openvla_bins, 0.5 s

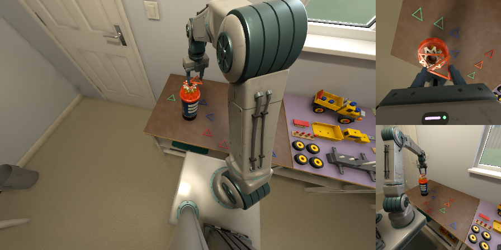R 36 -237 651, 0 49 87, 95 -28 15, 56. Base. Camera 1538, 0 -48 -87

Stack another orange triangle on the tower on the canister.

107 127 134 128 128 126 108 128 128 128
